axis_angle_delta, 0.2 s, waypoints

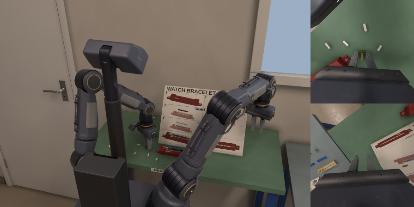R 383 -473 180, 0 0 -100, 41 91 0, 23. L 360 30 17, 0 0 -100, 63 78 0, 23. Base. Camera -766 -379 887, 84 27 -47, 29 -96 -3

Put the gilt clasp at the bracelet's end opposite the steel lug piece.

right position: 0.0 0.0 0.0
left position: 0.0 0.0 -0.1; gripper: 0.0
